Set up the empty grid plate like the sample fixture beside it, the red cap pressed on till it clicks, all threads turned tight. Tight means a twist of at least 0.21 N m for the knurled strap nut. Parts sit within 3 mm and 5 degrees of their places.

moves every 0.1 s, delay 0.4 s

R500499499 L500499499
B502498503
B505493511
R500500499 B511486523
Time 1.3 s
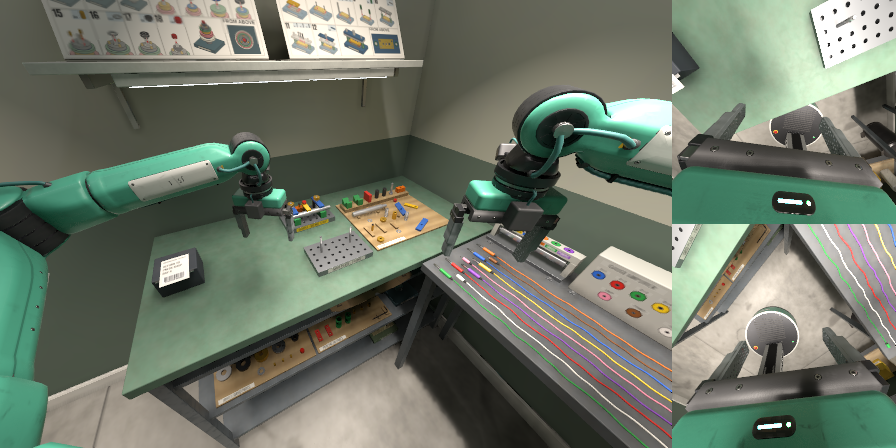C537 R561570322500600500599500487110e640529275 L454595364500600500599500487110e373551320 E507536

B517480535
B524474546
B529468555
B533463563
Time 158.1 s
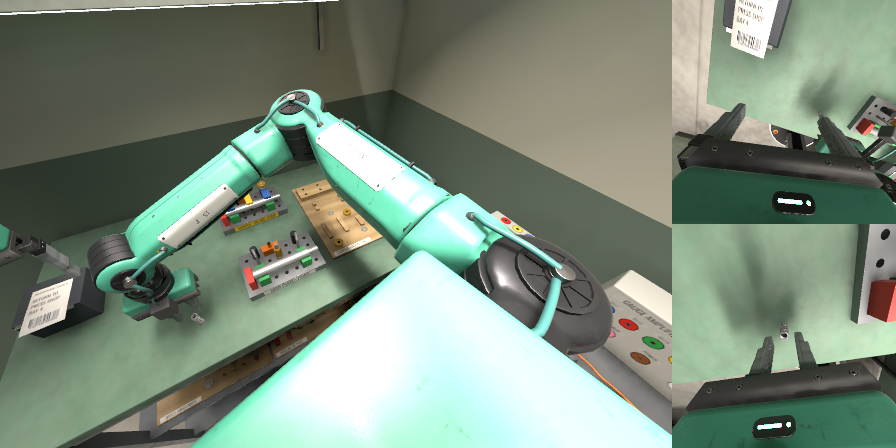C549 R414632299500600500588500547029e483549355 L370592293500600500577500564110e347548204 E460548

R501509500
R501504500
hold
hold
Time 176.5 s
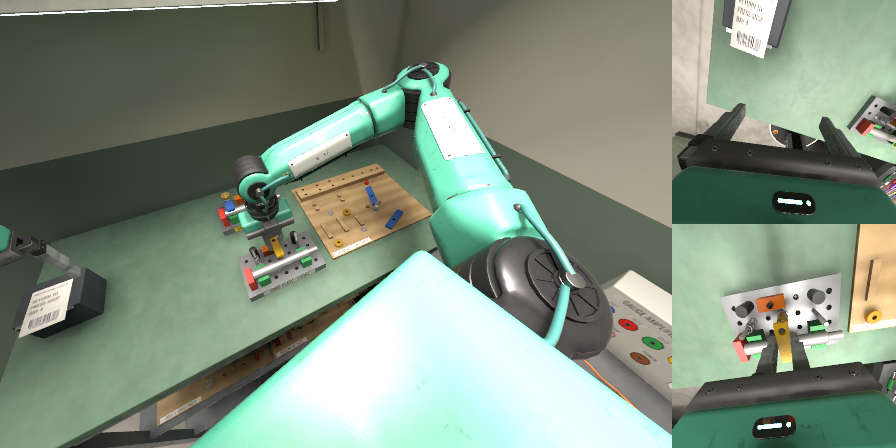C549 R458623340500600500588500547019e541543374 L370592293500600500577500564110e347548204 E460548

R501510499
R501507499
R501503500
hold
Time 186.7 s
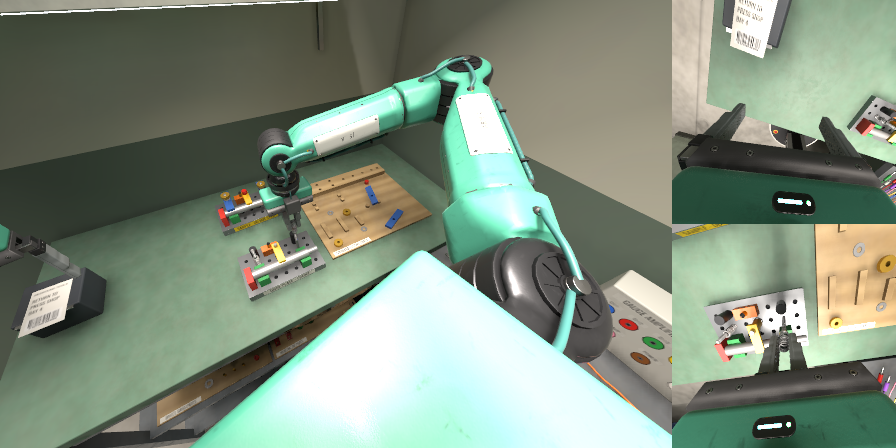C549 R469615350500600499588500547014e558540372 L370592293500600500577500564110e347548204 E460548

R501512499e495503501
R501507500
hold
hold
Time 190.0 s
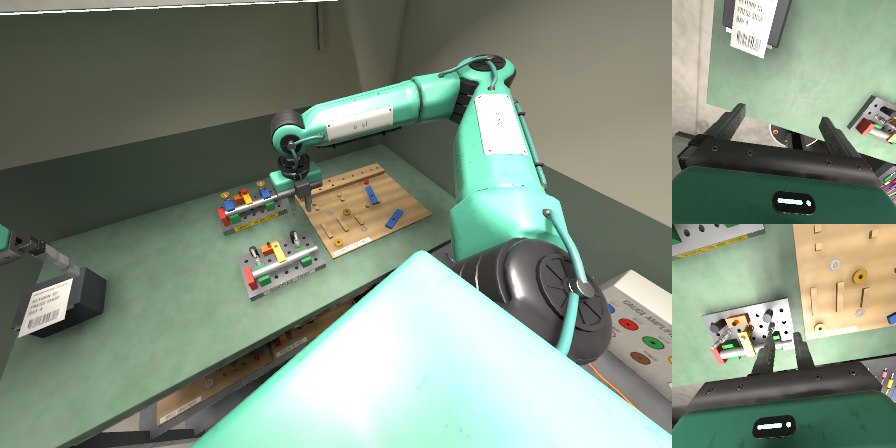C549 R478607362500600500590501544027e570538369 L370592293500600500577500564110e347548204 E460548

R532502543501504500500e519507493
R532501543501504499500e517503493
R532501543501504500500
R532501543500504500500
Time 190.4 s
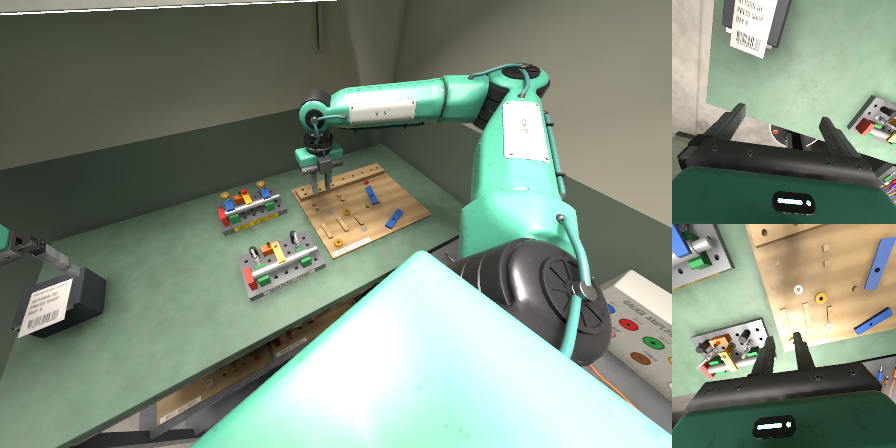C549 R491606380500600499592501538027e583542365 L370592293500600500577500564110e347548204 E460548

R532501543500504500500
R532501542501504499500
R531501542501504499500
R531503542501504500500e500500500
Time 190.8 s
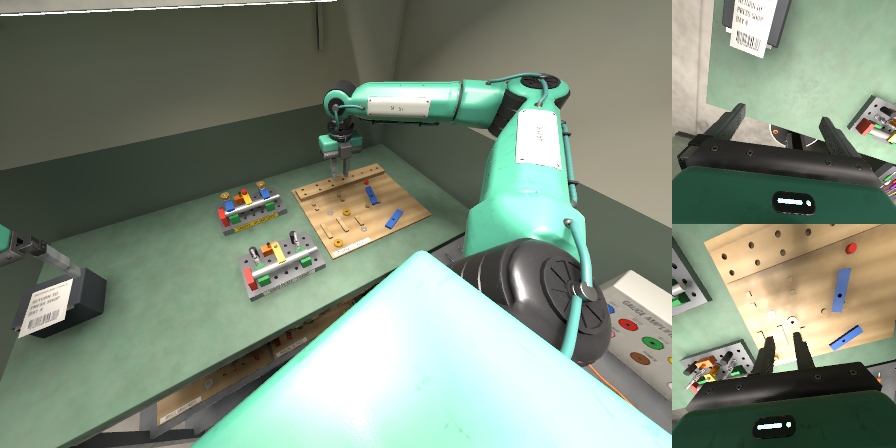C549 R504607399499600499594501533027e590545362 L370592293500600499577500564110e347548204 E460548

R530510541501504500500
R528518538501505500500
R523531531
R518540524501502499500
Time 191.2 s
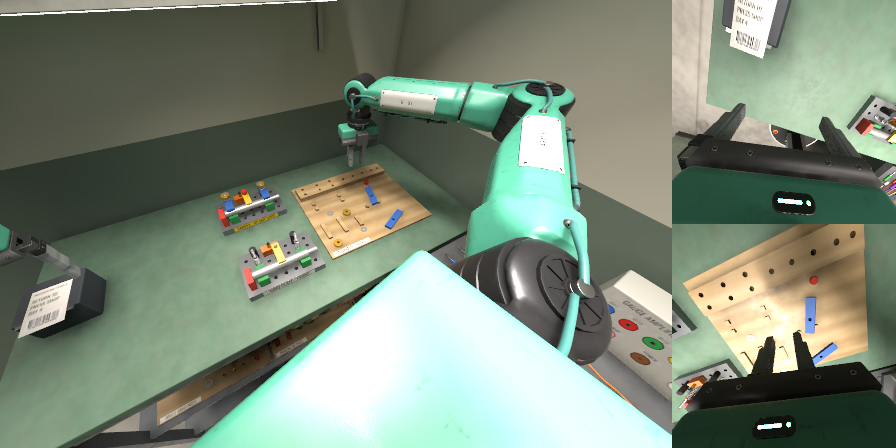C549 R518608417500600499596501527027e592547361 L370592293500600500577500564110e347548204 E460548

R511543514
R506540507
R502530502
R501518499e493504504
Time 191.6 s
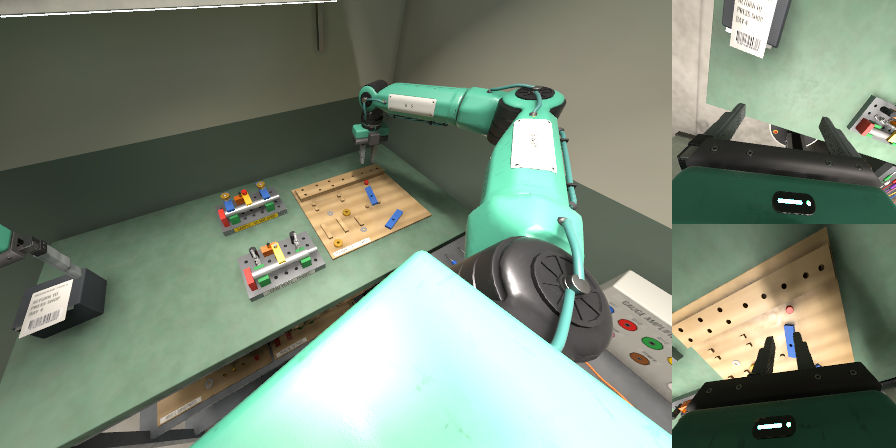C549 R528620431500600499597500523027e590550363 L370592293500600499577500564110e347548204 E460548

R499507498e496499501
hold
hold
hold
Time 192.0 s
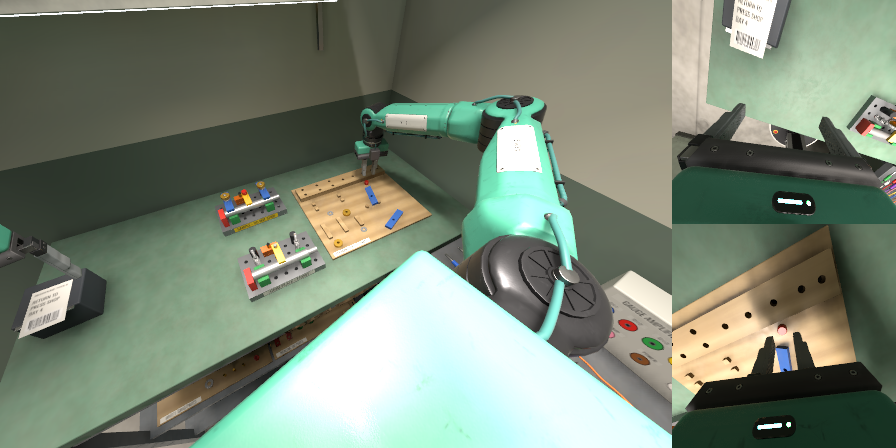C549 R530634433500600500597500522027e587554364 L370592293500600499577500564110e347548203 E460548

hold
hold
R500499498
hold
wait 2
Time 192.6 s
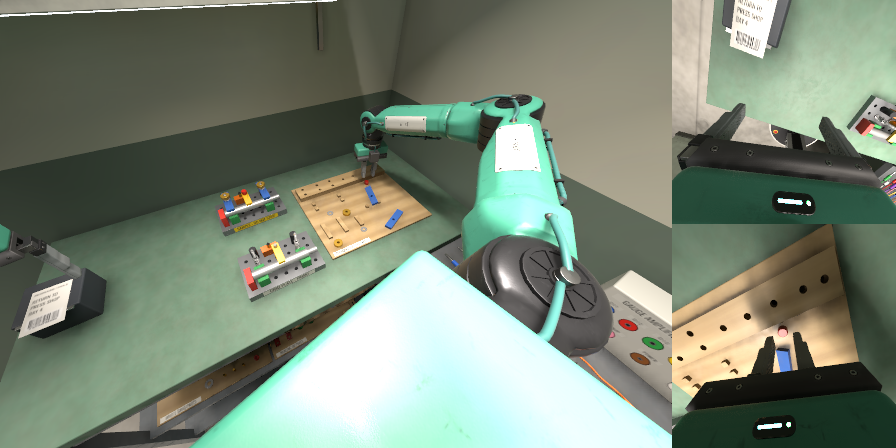C549 R529635433500600500597500522027e587553364 L370592293500600499577500564110e347548204 E460548

R500498498
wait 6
R499505499500500500503
R498511499
R498516499
R499516499
R501513499
R500507499
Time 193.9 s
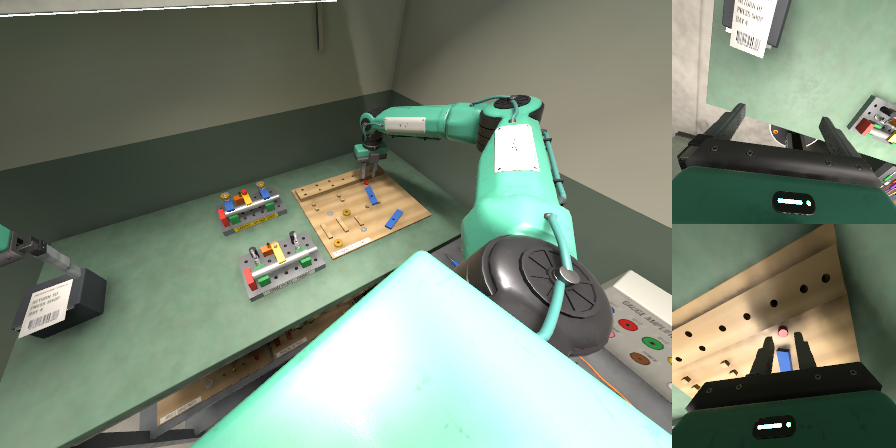C549 R529637433500600500597500522030e586554365 L370592293500600499577500564110e347548204 E460548

R500503498
hold
hold
hold
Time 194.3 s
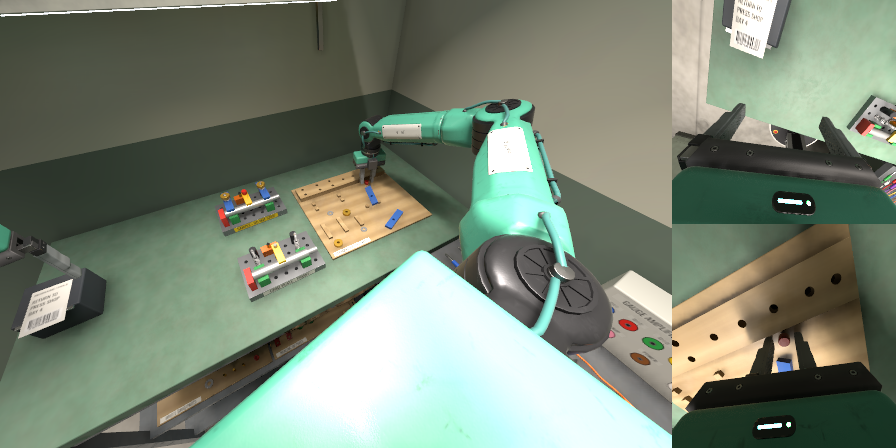C549 R529643433500600500597500522030e585556365 L370592293500600499577500564110e347548203 E460548

hold
R500498499500500500470
hold
hold
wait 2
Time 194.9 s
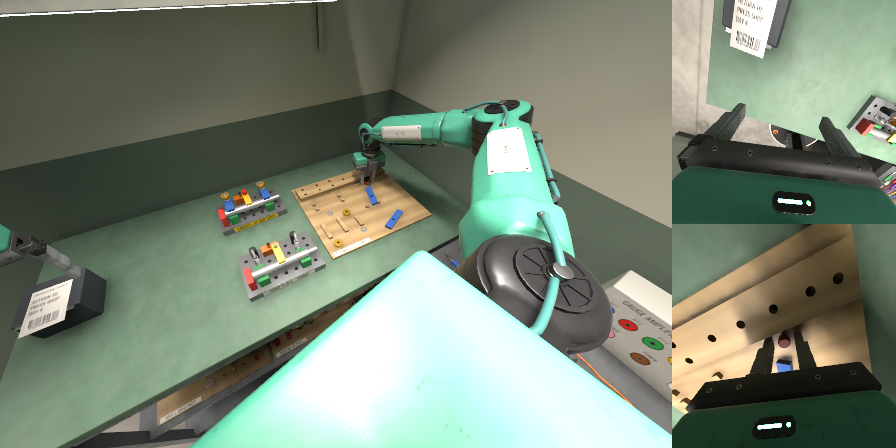C549 R529643433500600500597500522020e585556365 L370592293500600499577500564110e347548203 E460548

hold
R500493498
R500483498
R498470497
R496457494
R490451487e506485496
R483452478500499500500e505483496
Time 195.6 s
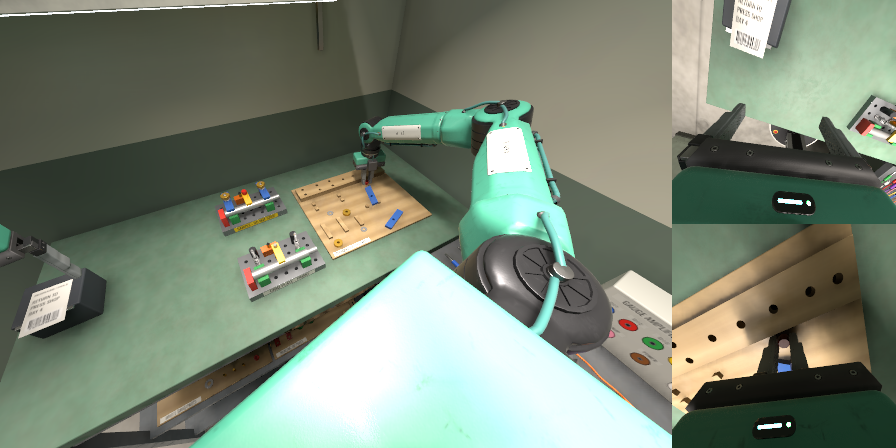C549 R529642433500600500597500522016e586555365 L370592293500600499577500564110e347548203 E460548

R476461469500497500500
R470473461500496500500
R467485457499496500500
R465494455499496500500
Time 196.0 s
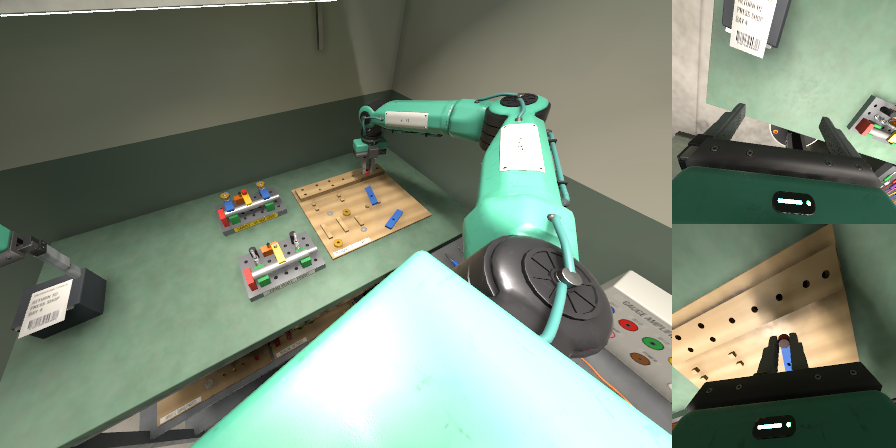C549 R526625430500600500597500523016e589550363 L370592293500600499577500564110e347548203 E460548

R464499454499496500500
R464500454500496501500e487494506
R464499454500496501500
R464499454500496501500
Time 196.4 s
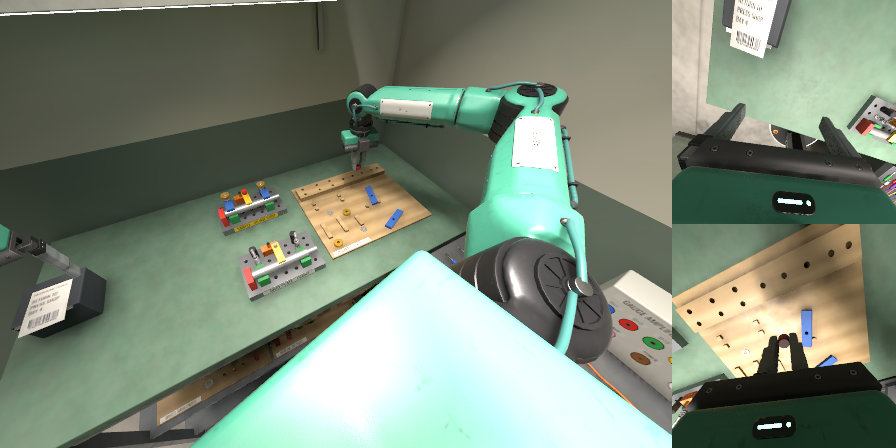C549 R513615414500600500596500528016e590547362 L370592293500600499577500564110e347548204 E460548

R464499454499496500500
R464499455499497500500e473492510
R464499455500497500500
R465499454500496501500
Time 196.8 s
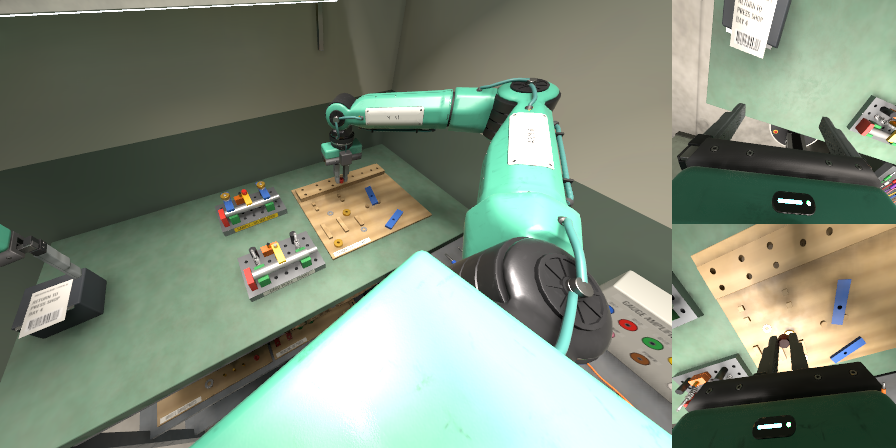C549 R498615395500600501594500533016e585546365 L370592293500600499577500564110e347548204 E460548

R465499454500496501500
R465500454499496500500e459491509
R464500455500496500500
R464500455500496501500
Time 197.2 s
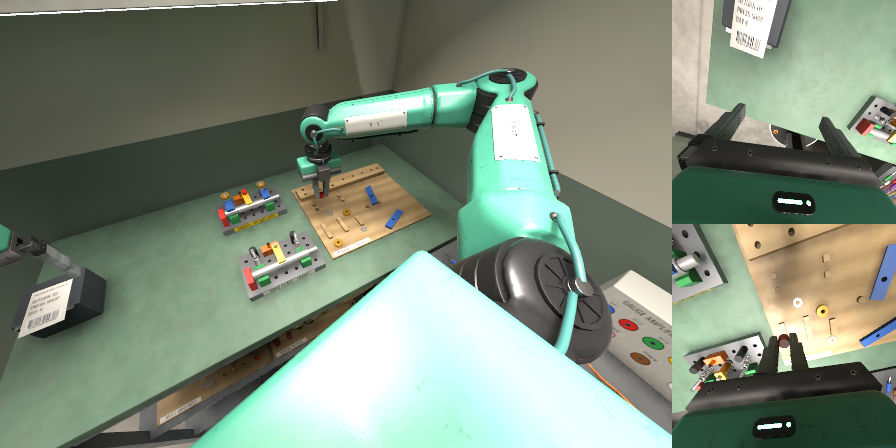C549 R483615377500600501593500538016e573543369 L370592293500600499577500564110e347548204 E460548

R466503456500496501500
R470507460499497500500e455499503
R477510470499498500500e462501501
R487512483
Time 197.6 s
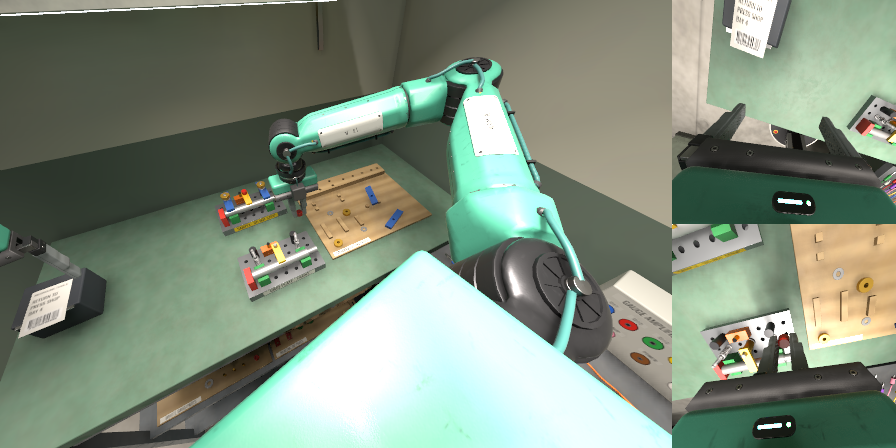C549 R468615358500600501590500543016e556540372 L370592293500600499577500564110e347548204 E460548

R496510493
hold
hold
R501499499
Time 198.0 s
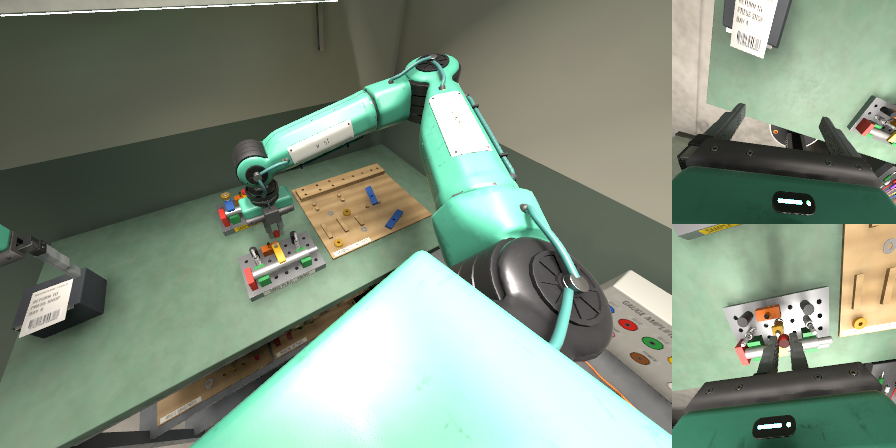C549 R457619344500600500588500547016e541540373 L370592293500600500577500564110e347548204 E460548

hold
hold
hold
hold
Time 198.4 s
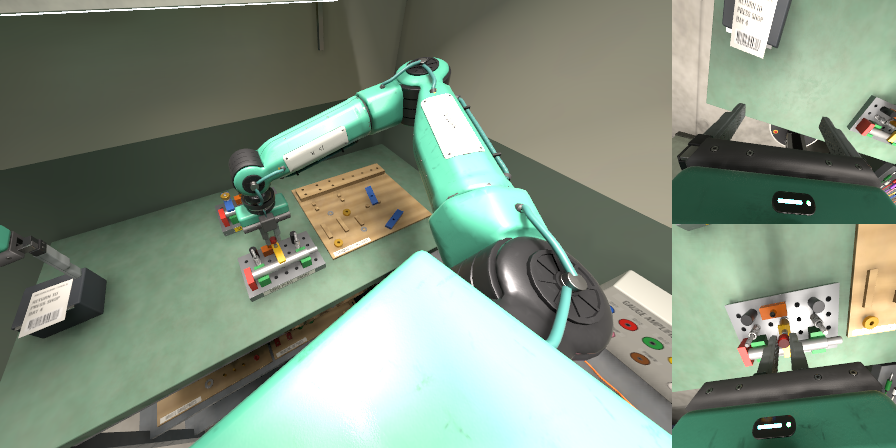C549 R456621343500600499588500547016e541541373 L370592293500600500577500564110e347548204 E460548

hold
hold
R501499500
hold
R502500500
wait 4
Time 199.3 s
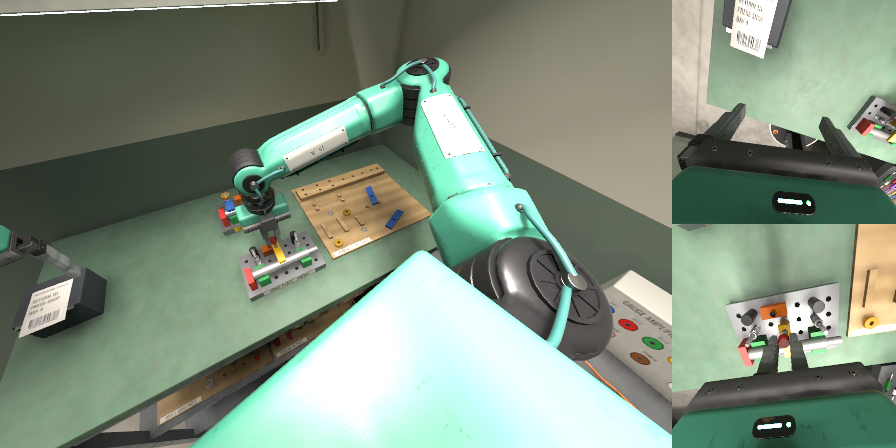C549 R456621343500600500588500547016e541541373 L370592293500600500577500564110e347548204 E460548

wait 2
R501503500
R501507500500499500500
R501508500
R501506499
R501505499
R501505499
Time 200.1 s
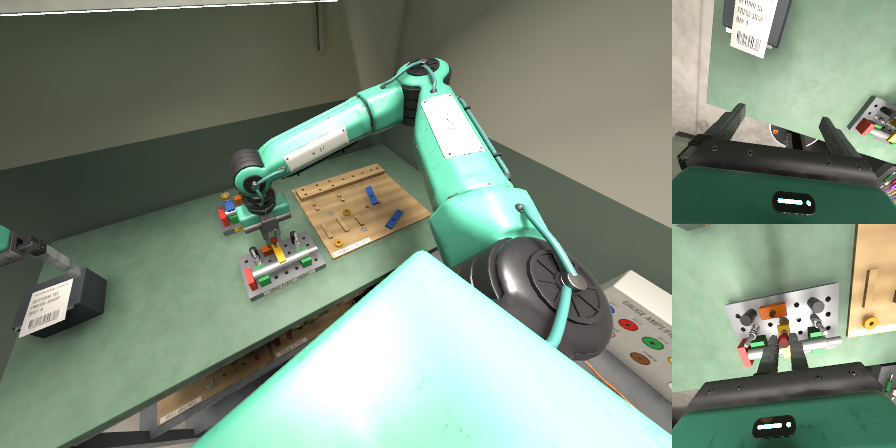C549 R456622343500600499588500547016e541542373 L370592293500600500577500564110e347548204 E460548

R501505500
R500505500
hold
hold
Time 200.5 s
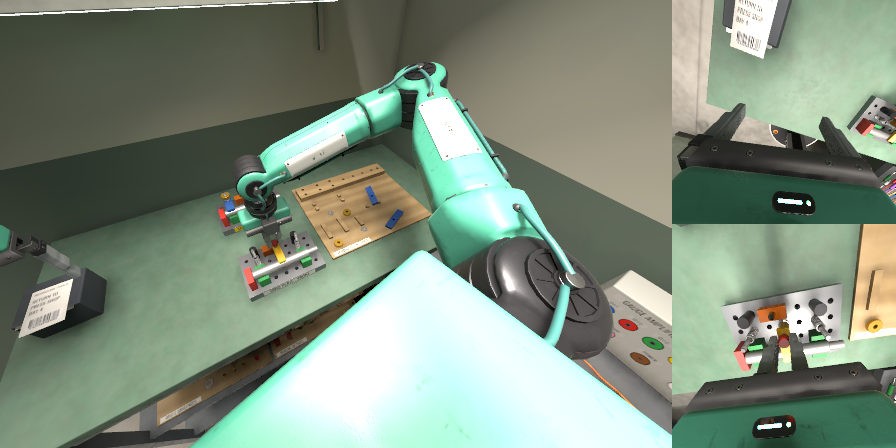C549 R456625343500600499588500547016e540543374 L370592293500600500577500564110e347548204 E460548

hold
R501501499500500501513
hold
hold
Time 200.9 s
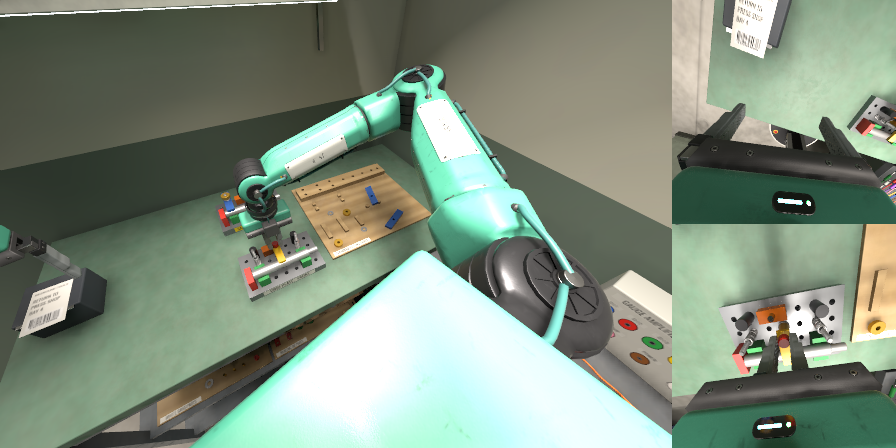C549 R456626343500600499588500547016e540544374 L370592293500600500577500564110e347548204 E460548

R501499499501500500500
R501498499
R500494500
R500489500
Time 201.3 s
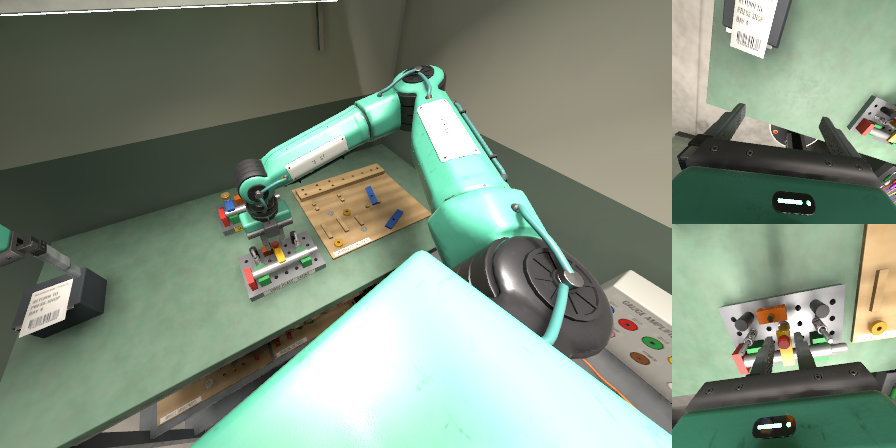C549 R456627343499600499588501547029e540544374 L370592293500600499577500564110e347548204 E460548

R500488500
R501490499
hold
hold
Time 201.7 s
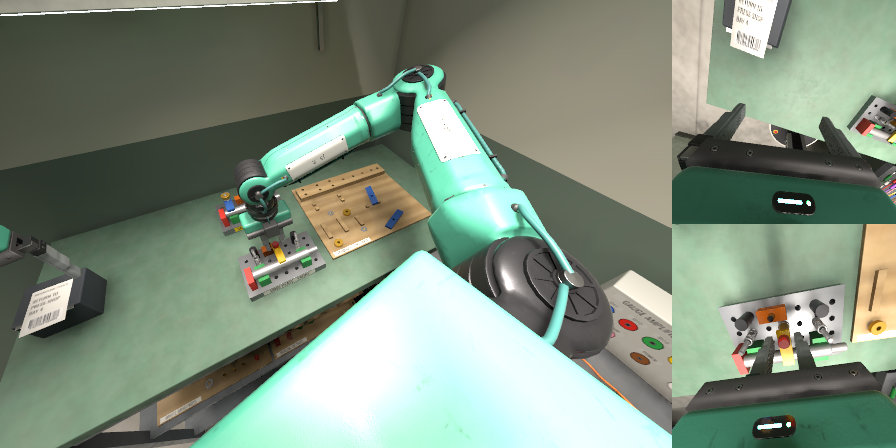C549 R456625343500600500588500547029e540543374 L370592293500600500577500564110e347548204 E460548

hold
R501499500500500500471
hold
hold
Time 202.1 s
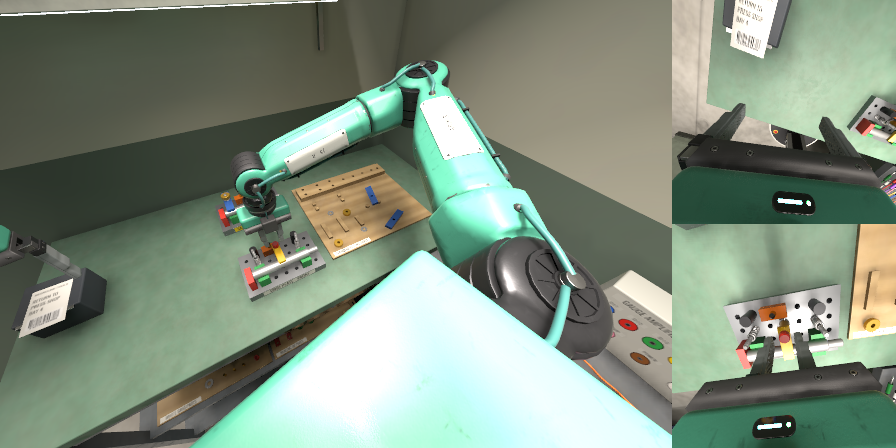C549 R456622343500600500588500547029e541542374 L370592293500600500577500564110e347548204 E460548

hold
R501502499
R501506499
R501509499
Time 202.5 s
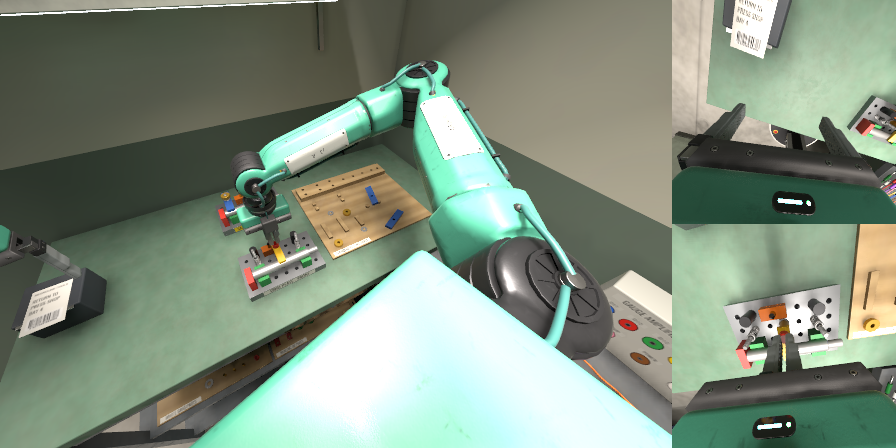C549 R456622343500600500588500547000e541542373 L370592293500600500577500564110e347548204 E460548

R501509500e495504500
R501513500e494504500
R501516500
R501517499
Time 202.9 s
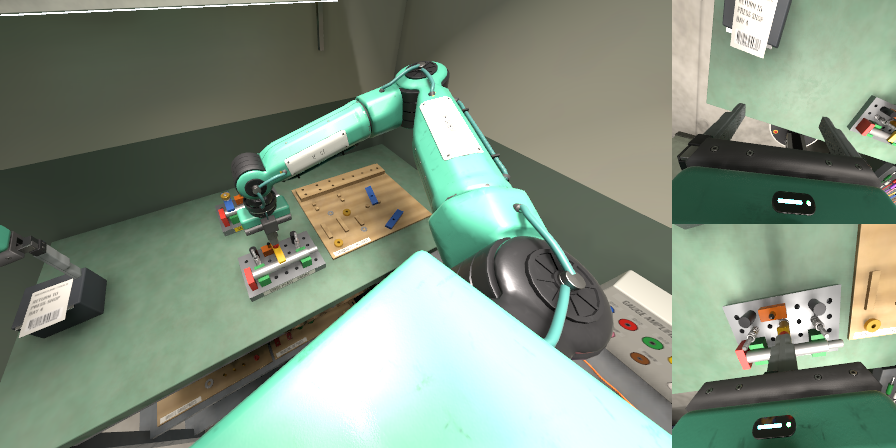C549 R456624343499600500588500547000e541543374 L370592293500600500577500564110e347548204 E460548

hold
hold
R502517500
R502513500
